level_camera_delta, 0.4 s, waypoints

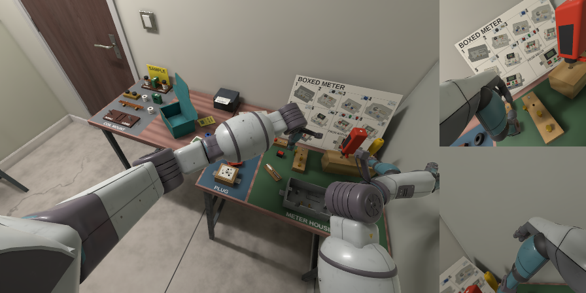R 501 451 330, 49 41 77, 87 -24 -42, 119, tips 21 -14 152, 30 130 154, 6 130 155. L 321 645 584, 7 100 -2, -48 2 -88, 9, tips 24 -37 133, 26 -79 135, 8 -54 93. Camera 726, 0 75 66, 100 0 0

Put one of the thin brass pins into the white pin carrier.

R500500500500500500500 L529515499502510508501t500500501i500500500m500500501
